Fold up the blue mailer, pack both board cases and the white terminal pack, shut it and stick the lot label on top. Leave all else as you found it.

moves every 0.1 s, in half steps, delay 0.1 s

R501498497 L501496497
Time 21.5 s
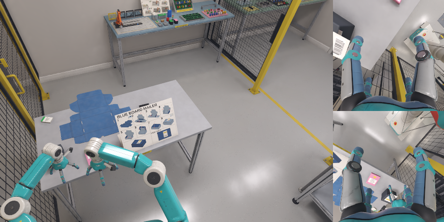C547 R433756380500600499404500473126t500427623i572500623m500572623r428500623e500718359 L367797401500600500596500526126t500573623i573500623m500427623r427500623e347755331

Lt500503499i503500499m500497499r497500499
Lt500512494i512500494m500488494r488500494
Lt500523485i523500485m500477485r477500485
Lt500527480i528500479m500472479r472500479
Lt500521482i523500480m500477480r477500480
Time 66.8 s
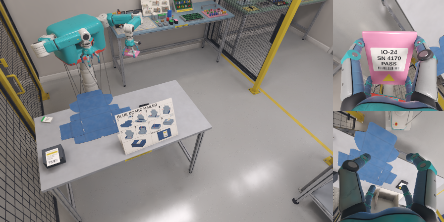C547 R373740595500600500599500513099t500444623i556500623m500556623r444500623e307697561 L438755659500600500552500414125t500571623i567500624m500433624r431500624e447713727

R500498500 Lt498489503m493524503 B494525579
Lt498489503m493524503 B496527567
Lt498489503m493524503 B497530550
L499498498t498489503m493524503 B499531533
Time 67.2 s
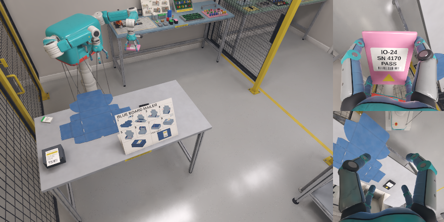C547 R385740605500600500596500528099t500444623i556500623m500556623r444500623e328697561 L438755678500600500564500423125t500571623i567500624m500433624r431500624e434713750

R496498497 L498496497t498489503m493524503 B501532520
L499496498t498489503m493524503 B508534506
Lt498489503m492524503 B523534496
L503500498t498489503m492524503 B538534482
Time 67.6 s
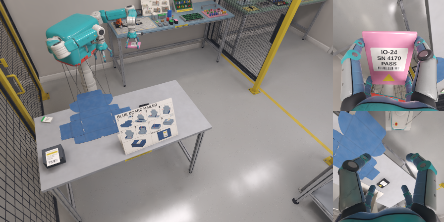C547 R393740610501600500593500537099t500444623i556500623m500556623r444500623e339697561 L439755688500600499571499430125t500571623i567500624m500433624r431500624e429713759

R511502491 Lt498489503m492524503 B546533478
R505502493 Lt498489503m492524503 B548532478
Lt498489503m492524503 B542531478
L491492505t498489503m492524503 B529531477
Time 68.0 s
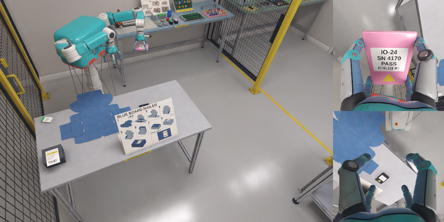C547 R413741602500600500593500538099t500444623i556500623m500556623r444500623e357697555 L459756680500600500572500430125t500571623i567500624m500433624r431500624e445713753

L490492503t498489503m492524503 B513531475
Lt498489503m492524503 B504531469
Lt498489503m492524503 B501530474
Lt498489503m492524503 B501528477
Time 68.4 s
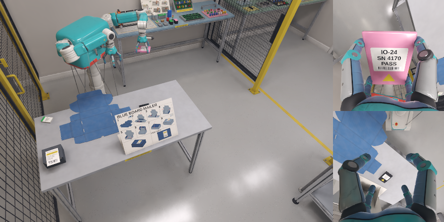C547 R411740597500600500595500532099t500444623i556500623m500556623r444500623e356697552 L461755672500600500567500426125t500571623i567500624m500433624r431500624e455713744

Lt498489503m492524503 B501527464
L499498498t498489503m492524503 B501526453
Lt498489503m492524503 B501525447
Lt498489503m492524503 B501523443
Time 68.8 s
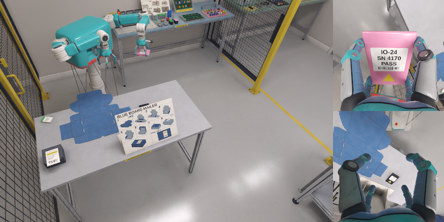C547 R401740590500600500598500520099t500444623i556500623m500556623r444500623e343697552 L460755659500600500558500418125t500571623i567500624m500433624r431500624e461713733

R499498503 L501498502t498489503m492524503 B501521435
R497498499 Lt498489503m492524503 B501519430
Lt498489503m492524503 B501516425
L497496499t498489503m492524503 B502514423
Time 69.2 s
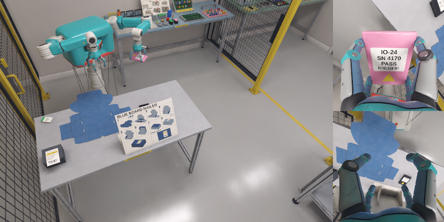C547 R382740582500600500600500500099t500444623i556500623m500556623r444500623e318697556 L454755638500600500540500409125t500571623i567500624m500433624r431500624e470713711

Lt498489503m492524503 B502511423
Lt498489503m492524503 B503509421
Lt498490503m492524503 B503506422
Lt498490503m492524503 B504504426
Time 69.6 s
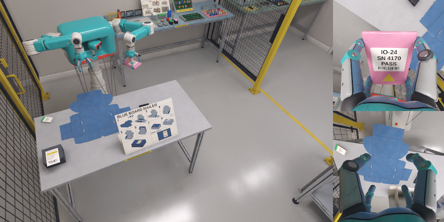C547 R359740578500600500598500478099t500444623i556500623m500556623r444500623e291697566 L442755615500600500519500402125t500571623i567500624m500433624r431500624e474713683

R498496501 L500498500t498489503m492524503 B504501432
Lt498489503m492524503 B503499438
R500498500 Lt498489503m492524503 B502497447
L499496503t498489503m492524503 B502495456
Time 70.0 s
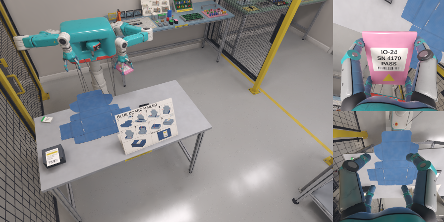C547 R340740577500600500592500460099t500444623i556500623m500556623r444500623e271697579 L429755598500600500500500400125t500571623i567500624m500433624r431500624e473713657

Lt498489503m492524503 B502493468
R502498499 Lt498489503m492524503 B501491478
L501498502t498489503m492524503 B501490489
R500496504 L501496506t498489503m492524503
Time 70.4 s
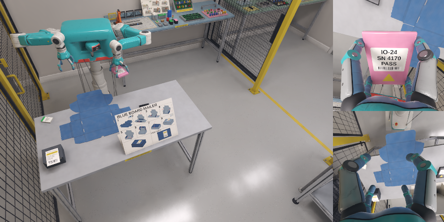C547 R332740576500600500588500452099t500444623i556500623m500556623r444500623e261697587 L422756590500600500491500400125t500571623i567500624m500433624r431500624e470713644

Lt498489503m492524503
Lt498489503m492524503
Lt498489503m492524503
Lt498490503m492524503
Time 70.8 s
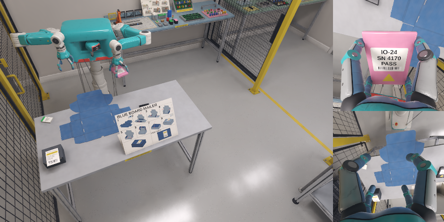C547 R332740577500600500588500452099t500444623i556500623m500556623r444500623e261697588 L422755590500600500491500400125t500571623i567500624m500433624r431500624e470713643

L499496503t498490503m492524503
Lt498489503m492524503
Lt498489503m492524503
Lt498489503m492524503
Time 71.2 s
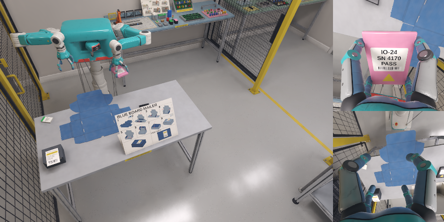C547 R332740577500600500588500452099t500444623i556500623m500556623r444500623e261697588 L422755591500600500491500400125t500571623i567500624m500433624r431500624e470713644

Lt498489503m492524503 B500500500
R502512495499498498500 L520512507t498489503m492524503
R505532484496498493500 L554534518t498489503m492524503
R509548472495496491500 L578552520t498490503m492524503
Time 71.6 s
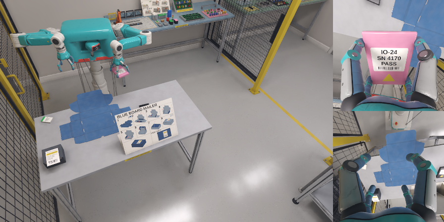C547 R332742577501600499588499452099t500444623i556500623m500556623r444500623e261698588 L425758592500600500491500400125t500571623i567500624m500433624r431500624e471714645

R511552466497496490500 L584558519t498490503m492524503
R509552467497496490500 L582558520t498489503m492524503
R506552469494496490500 L581554521t498489503m492524503
R508552470494496490500 L581554521t498489503m492524503
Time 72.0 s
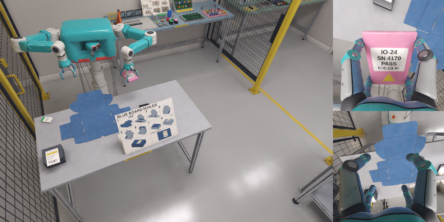C547 R335754569508600497589491455099t500444623i556500623m500556623r444500623e259705586 L443770595500600500491500400125t500571623i567500624m500433624r431500624e480719656

R507552468494496490500 L583556522t498489503m492524503
R507552468495496491500 L583556522t498489503m492524503
R507552468495496491500 L581554521t498489503m492524503
R508552470494496490500e494532497 L581554521t498490503m492524503
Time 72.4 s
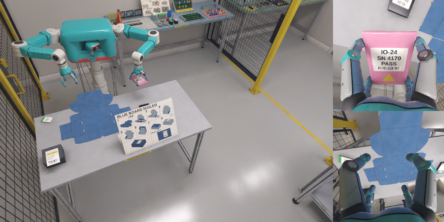C547 R337766562515599494589483458099t500444623i556500623m500556623r444500623e258712584 L461783599500600500491500400125t500571623i567500624m500433624r431500624e486724666

R507552471494496490500e498528497 L581554521t498490503m492524503
R506552469497496490500 L581556521t498489503m492524503
R507552468497496490500 L581556521t498489503m492524503
R507554468494496490500 L582558518t498489503m492524503
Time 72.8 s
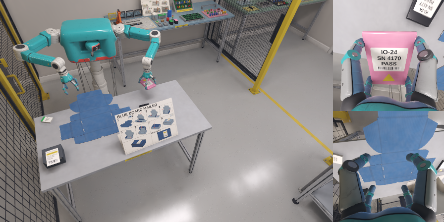C547 R338778555523597492589476461099t500444623i556500623m500556623r444500623e258719583 L478796603500600500491500400125t500571623i567500624m500433624r431500624e489728673

R507552471494496490500 L580556515t498489503m492524503
R507552471494494490500 L577562514t498489503m492524503
R507552468495494491500 L572566510t498490503m492524503
R507552468497496490500 L557564507t498490503m492524503
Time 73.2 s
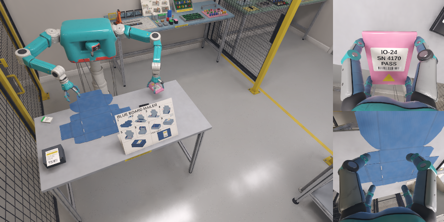C547 R341790548531595489588467466099t500444623i556500623m500556623r444500623e258728583 L495810606499600500491500400125t500571623i567500624m500433624r431500624e489733676

R507552468496496489500 L532558505t498489503m492524503
R506552469494496490500 L513552502t498489503m492524503
R506552469494496490500 L504550503t498489503m492524503
R504538479e510526501 L501536502t498489503m492524503
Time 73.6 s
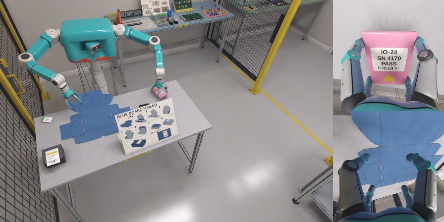C547 R342802541538592487587460470099t500444623i556500623m500556623r444500623e260737583 L502822606499600500491500400125t500571623i567500624m500433624r431500624e488741673

R502516492498500497500e504506500 Lt498489503m492524503
L498498501t498490503m492524503
Lt498490503m492524503
Lt498489503m492524503
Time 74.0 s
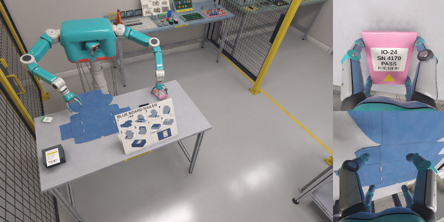C547 R343806539540591486586458470099t500444623i556500623m500556623r444500623e261740583 L502826607500600500491500400125t500571623i567500624m500433624r431500624e487744672

Lt498489503m492524503
Lt498489503m492524503
L498496501t498489503m492524503
Lt498490503m492524503
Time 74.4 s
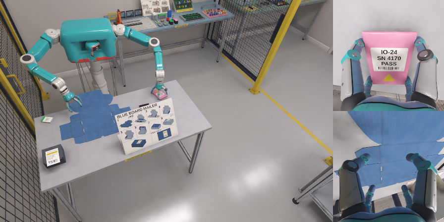C547 R343806539540591486586458470099t500444623i556500623m500556623r444500623e261740583 L502826607500600500491500400125t500571623i567500624m500433624r431500624e487744672

Lt498490503m492524503
L500496500t498489503m492524503
Lt498489503m492524503
Lt498493502i491500502m497517503r516500503
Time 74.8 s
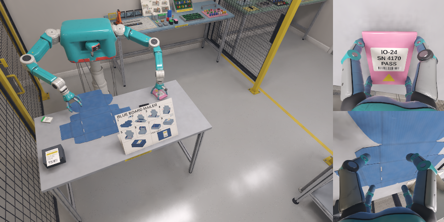C547 R343806539540591486586458470099t500444623i556500623m500556623r444500623e261740583 L502826606500600500491500400125t500571623i567500624m500433624r431500624e487744672

L498498501t499498501i497500501m498505502r504500502
Lt500501500i501500500m500499500r499500500
L499498503t500502500i502500500m500498500r498500500
Lt500503500i504500500m500497500r498500499
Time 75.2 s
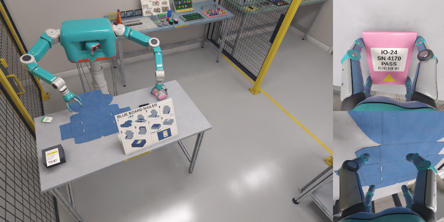C547 R343806539540591486586458470099t500444623i556500623m500556623r444500623e261740583 L502827606500600500491500400126t500573622i568500624m500431624r429500623e487744672

Lt500504499i505500499m500495499r496500498
L499486503t500507496i510500496m500491496r491500495
L500450500t500505497i508500496m500492496
L495418498t500502498r496500498
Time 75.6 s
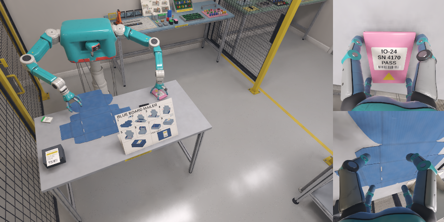C547 R343806539540591486586458470099t500444623i556500623m500556623r444500623e261740583 L502825606500600500491500400126t500578620i575500622m500425622r423500621e487744672

L473414492494500501500
L448432486489500501500m500499499e509456520
L427460477482500501500
L413482471480500502500
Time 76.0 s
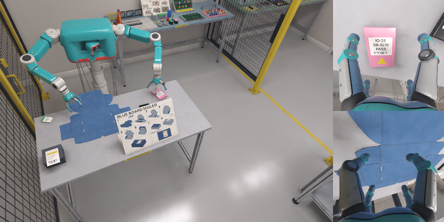C547 R343805539540591486586458470099t500444623i556500623m500556623r444500623e261739583 L494809604500600494491494401126t500579619i579500620m500421619r421500620e489734676

L405494471479500503500
L405494471479498503500
L405492471476498502500
L405492471476500502500
